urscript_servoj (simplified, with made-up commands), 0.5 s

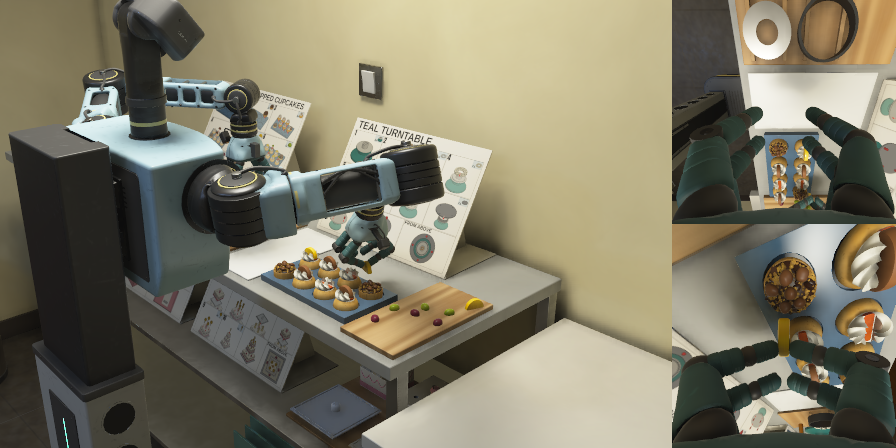R joints 98 29 -113 96 98 -55 -99, 494 -42 60, 9 25 -96, -95 30 -1, 7, tips 19 -11 109, 19 12 109, -19 11 108, -19 -10 108. L joints 112 66 -106 119 -81 89 52, 413 254 165, 0 0 -100, 100 0 0, 43, tips 19 30 131, 19 -30 131, -19 -30 131, -19 29 131. Torso joints 709. Base. Camera -552 -1180 774, 60 70 -37, 76 -65 -1
right: servoj([1.7091, 0.5045, -1.9653, 1.6673, 1.7026, -0.9638, -1.7298])
right: rq_move(239)
right: set_thumb([0.019, -0.011, 0.109])
right: set_index([0.019, 0.012, 0.109])
right: set_middle([-0.019, 0.011, 0.108])
right: set_ring([-0.019, -0.010, 0.108])
left: servoj([1.9462, 1.1514, -1.8573, 2.0832, -1.4151, 1.5477, 0.9034])
left: rq_move(156)
left: set_thumb([0.019, 0.030, 0.131])
left: set_index([0.019, -0.030, 0.131])
left: set_middle([-0.019, -0.030, 0.131])
left: set_ring([-0.019, 0.029, 0.131])
set_torso([0.709])
set_base([0.000, 0.000, 0.0000])

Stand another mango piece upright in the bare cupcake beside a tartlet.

right: servoj([1.6552, 0.4322, -1.8978, 1.6291, 1.7617, -1.0180, -2.0279])
right: rq_move(243)
right: set_thumb([0.019, -0.011, 0.108])
right: set_index([0.019, 0.011, 0.108])
right: set_middle([-0.019, 0.010, 0.108])
left: servoj([1.9462, 1.1520, -1.8574, 2.0842, -1.4151, 1.5473, 0.9038])
left: set_middle([-0.019, -0.029, 0.131])
set_base([0.000, 0.000, 0.0002])
